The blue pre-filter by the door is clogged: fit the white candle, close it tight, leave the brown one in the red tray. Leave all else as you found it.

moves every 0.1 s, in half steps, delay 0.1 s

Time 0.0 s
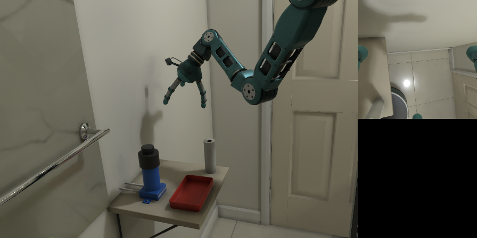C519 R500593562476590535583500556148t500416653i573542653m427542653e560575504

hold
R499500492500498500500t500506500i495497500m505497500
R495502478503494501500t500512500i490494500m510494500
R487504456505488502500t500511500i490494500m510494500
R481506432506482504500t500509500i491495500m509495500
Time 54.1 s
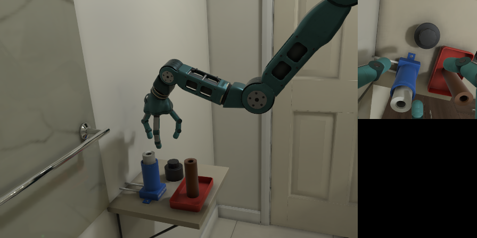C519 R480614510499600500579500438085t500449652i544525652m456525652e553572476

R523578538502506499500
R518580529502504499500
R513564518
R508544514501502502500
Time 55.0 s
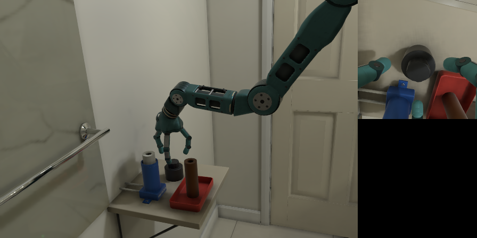C519 R485633519500600500575500434085t500449652i544525652m456525652e558575479

R497522499
R500540500
R500552500
R500556500
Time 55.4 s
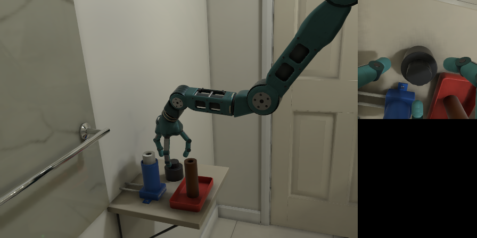C519 R485638519500600500575500434085t500449652i544525652m456525652e558575479

R500550500
R500538500
R500522500
R500508500
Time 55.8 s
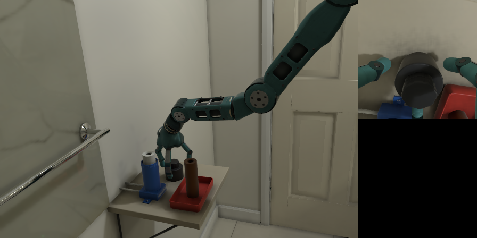C519 R485648519500600500575500434085t500449652i544525652m456525652e556573480

R500504500
hold
hold
Rt500503500i498499500m502499500
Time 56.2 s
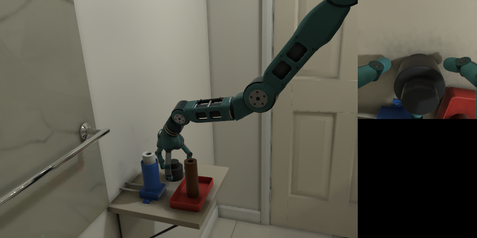C519 R485649519500600500575500434085t500449652i544525652m456525652e556573481

Rt500509500i493496500m507496500
Rt500512500i490494500m510494500
Rt500504500i497498500m503498500
Rt500509499i489493498m512493498
Rt500520494i475485491m525485491
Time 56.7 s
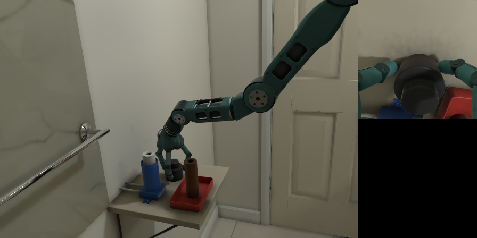C519 R485649519500600500575500434067t500459652i537521652m464521653e556573481

Rt500531488i462478481m538478481
Rt500527489
R500496500t500523491i467481484m533481484
R500486500t500521493i469482486m531482486
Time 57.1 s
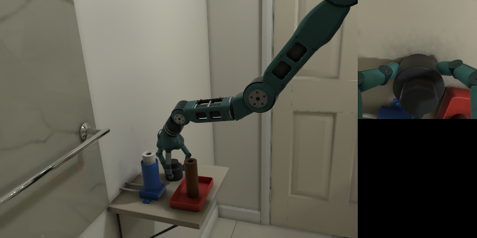C519 R485649519500600500575500434059t500464651i534519652m466519652e556573481

R499472498t500520493i470483487m530483487
R498446496500498500500i470483487m530483487
R496424491i470483487m530484487
R492406486500496500500i470484487m529484487
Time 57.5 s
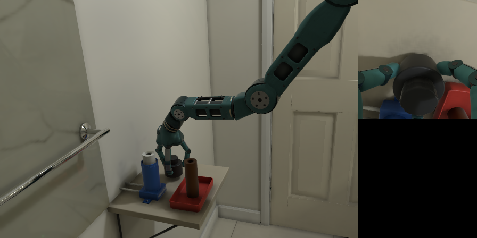C519 R485644518500600500576500434059t500464651i534520652m466519652e557574480

R490400483499494498500
R487398482499492498500t500519494i470484488
R487398480500492500500
R483408472500490500500
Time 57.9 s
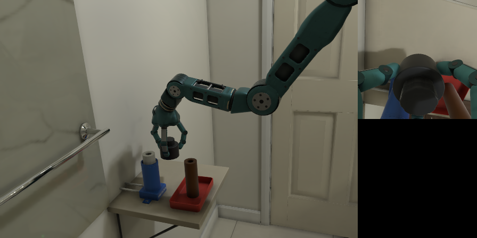C519 R483624515500600500578500437059t500464651i534520652m466519652e557574478

R477422462499486498500
R465448446499480498500i471484488m529485488
R454470431500474500500i471485488m529485488
R451494425500472500500t500519494i471485488m529485488
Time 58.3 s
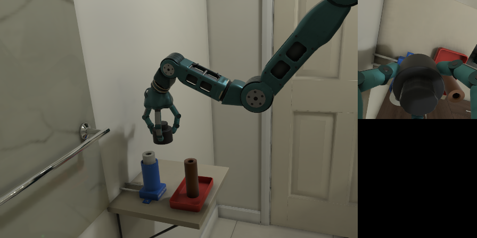C519 R478607508500600500584500446060t500464651i534520652m466519652e552571477

R453504429500474500500i471485488m529485488
R467512447499482498500i471485488m529485488
R482510469498490501500i471485488m529485488
R492506488i471485488m529485488
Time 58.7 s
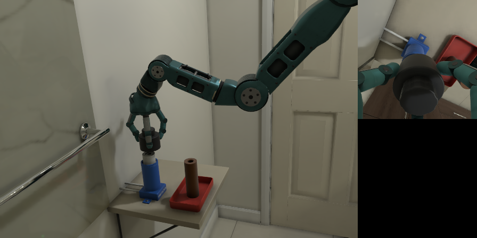C519 R469608493501600501592500461060t500464651i534520652m466519652e547568472

R499502498i471485488m529486488
Rt500518494i471486488m529486488
R502500499500498500500i471486488m529486488
R500500500i471486488m529486488
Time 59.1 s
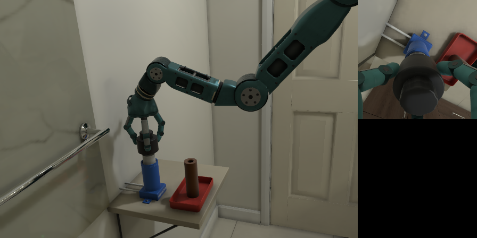C519 R468608492500600500593500463060t500464651i534520652m466519652e546568472

R500500500500500500500t500519494i470485488m529486488
Ri470485488m530486488
R501506502i470485488m530486488
R499514503i470486488m530486488
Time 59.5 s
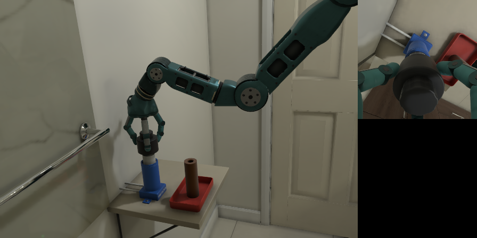C519 R468608492500600500593500463060t500464651i534520652m466519652e546568472

R499528503i470486488m529486488
R498536501i471486488m529486488
R498542501t500518494i471486488m529486488
R498538501i471486488m529486488
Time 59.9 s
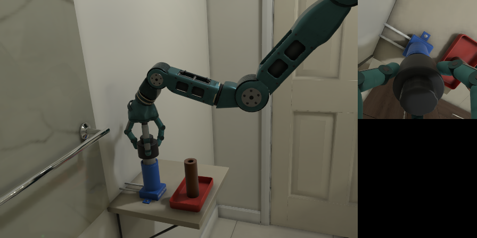C519 R468614492500600500593500463060t500464651i534520652m466519652e547569472

R500526500i470486488m529486488
R500514500t500519494i470486488m530486488
R501504502i470486488m530486488
Ri470486488m530486488
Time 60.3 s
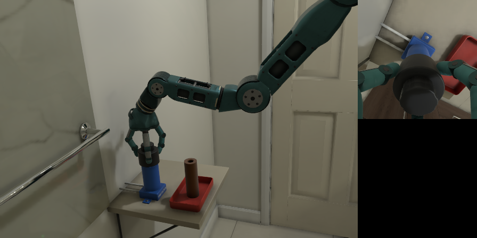C519 R468619492500600500593500463060t500464651i534520652m466519652e548569472

Ri470486488m530486488
Ri470487488m530487488
R501504502500504500500t500518494i470487488m530487488
R501504502500528500500i470487488m530487488
